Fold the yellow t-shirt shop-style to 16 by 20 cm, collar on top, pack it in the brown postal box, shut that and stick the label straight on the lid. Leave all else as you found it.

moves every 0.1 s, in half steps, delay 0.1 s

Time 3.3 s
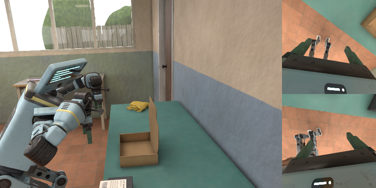C516 R425630502500600500544500410110e395610441 L421629599500600500544499410110e379586663

hold
R500496500 L500496500
R500488500e500490500 L500488500e504502499
R500476500e499478498 L500476500e504496499
R500466500e499466498 L500466500e503484497
R500456500501500497500e499460498 L500456500e501474496
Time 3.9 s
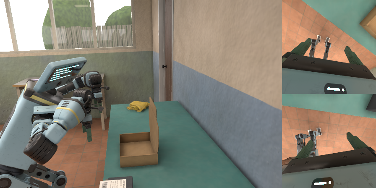C516 R425625502500600500544500410110e396606441 L421623599500600500544499410110e380584663

R497446499e499458498 L499446498e500468494
R495440498502500495500e496454499 L499444498501500497500e497464492
R495446498502500495500e493458498 L500454500e496464495
R495452498502500495500e492462496 L498462501e497466497
R497450499502500495500e492460496 L500458500e496464495
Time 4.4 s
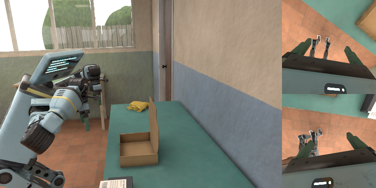C516 R424611502504600502544500410110e395596440 L420611599501600500544499410110e379577662

R495448498502500495500e492458496 L500456500e496462495
R495446498502500495500e490458495 L500456500e494460496
R492438496504500492500e490456495 L500452500e494456494
R492436496504500492500e487456494 L500452500e492456494
R490434495503500490500e485454493 L499454498e491454493
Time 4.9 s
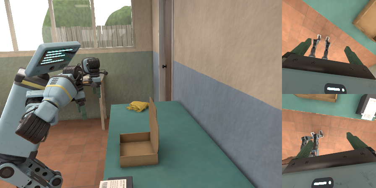C516 R423595501510599505544500410110e393585439 L420598599501600500544499410110e378566660

R490434495505500490500e485454493 L499456498e489454493
R487432494505500490500e485456493 L500456500e489456493
R485430493505500490500e482454491 L500456500e487456492
R482426491506500487500e480452490 L500456500e486454490
R482428491506500487500e479454488 L500462500e484458491
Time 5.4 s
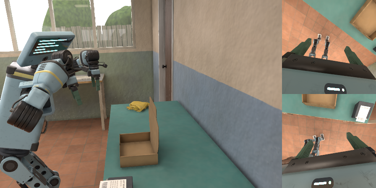C516 R419574499521597510544500410110e387569437 L420584599501600500544499410110e374550657

R484442491505500490500e479460488 L500474500e484466491
R487462494504500492500e479470488 L503488501e487478492
R495482498e487484494 L503502503499500503500
Re497496499 L503506501
hold
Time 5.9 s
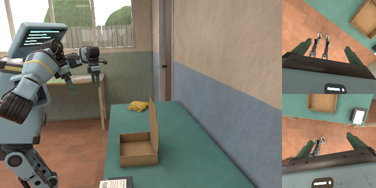C516 R416565498527596513544500410110e383562435 L421582599500600499544500410110e372546656

hold
hold
hold
B501501499
B503504498
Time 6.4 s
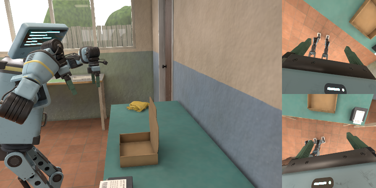C516 R416565498527595513544500410110e383562435 L421581599500600499544499410110e372546656

B505508496
B507511495
B510514493
B512517491
L501500502 B514520489
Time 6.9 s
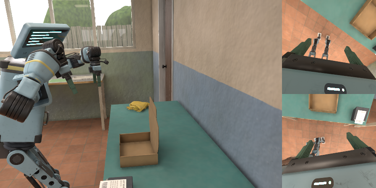C516 R416565503527595512542500409110e381562441 L423581604500600500542499409110e375546662

B516523488
B517525487
B519528486
B521530485
B522532484
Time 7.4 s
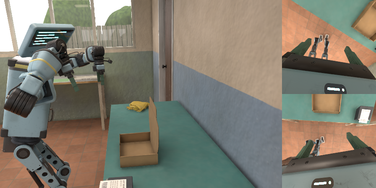C516 R415565514528595511538500407110e379562452 L427581615500600500538499407110e381546673

B524534483
B525535482
B525536481
R500500500 B526536481
B527537480
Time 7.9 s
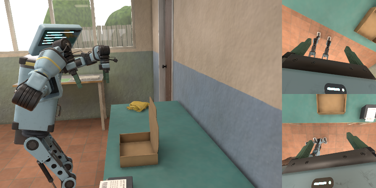C516 R416565531528595509531500405110e375562471 L434581631500600499531499405110e392546692

B527538480
B526538481
B526538481
B526537481
B526537481
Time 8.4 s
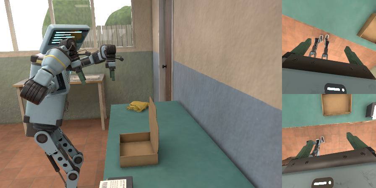C516 R417564550529595507523500403110e371562496 L444581648500600499523499403110e408546714

B525536481
B524534482
B523532484
B521530484
B519528485
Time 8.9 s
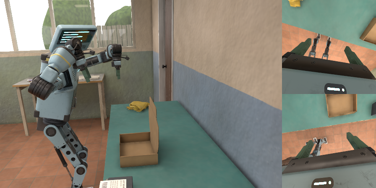C516 R420564566529595505517500401110e371562515 L453581662500600499517499401110e422546730

B518526487
B516523488
B515521489
B513518491
B510515493
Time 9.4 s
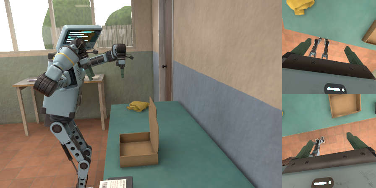C516 R422564576530595503512500401110e371562526 L459581670500600499513499401110e430546739

B507511494
B505508496
B504505497
hold
hold
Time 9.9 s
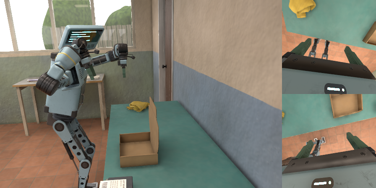C516 R423564580530595503511500401110e371562532 L462581674500600499511499401110e435546743

hold
hold
hold
hold
hold
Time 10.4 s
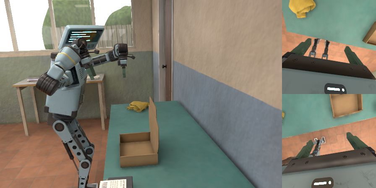C516 R423564580530595503511500401110e371562531 L462581673500600499511499401110e435546743

hold
L501502502
L500510513e497494516
L501520527500500500494e496490531
L504532543e497504546
L505544556500500500496e498522556
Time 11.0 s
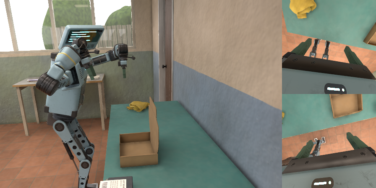C516 R423565579530595503511500401110e371562531 L462583676500600500511500401104e434545747

L505548564
L505556570501500502495
L505558575
L505556575500500500495
L507556574
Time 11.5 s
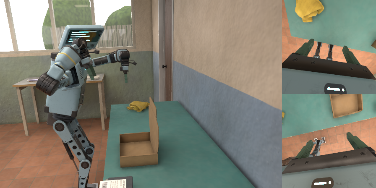C516 R423565580530595503511500401110e371562531 L464597694500600500511500401095e433553764

L506558572500500500495
L504558573
L505556575500500500496
L507556574
L506556572502500499495
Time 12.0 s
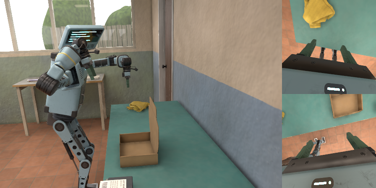C516 R423564580530595503511500401110e371562531 L465615717500600499511499401081e425564785

L506556572e469520545
L506556572500500500496
L505552568
L504546560
L503536545
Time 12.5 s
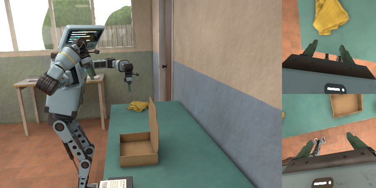C516 R423564580530595503511500401110e371562531 L467629735500600500511500401072e418570794

L503526533
L502512516
L501504504500500500497
L500500500500500500497
hold
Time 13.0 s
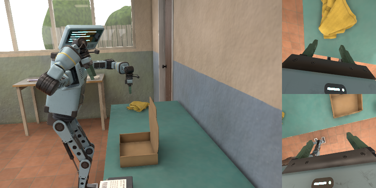C516 R423564580530595503511500401110e371562531 L467635742500600500511500401072e414572798

hold
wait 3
R499502498
R501502497500502500500
R501502497503502501500
R501502496503502501500
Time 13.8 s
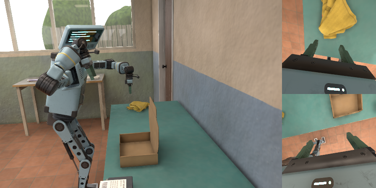C516 R423565579530595503510500401110e370562531 L467635742500600500511500401069e414572798

R500504494503504501500e500508500
R502506493
R502506493503504501500
R502506493503504501500
R501508491504504501500e494510500 L500500500
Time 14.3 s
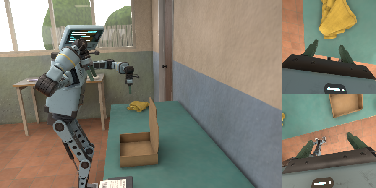C516 R424566578529596504507502400110e369564531 L467635742500600500511500401069e414572798

R502510489505506502500e493516498
R502510489505506502500e494512500
R503514490505506502500e491516499
R503514490507506502500e492516501
R503514490507506502500e494518500
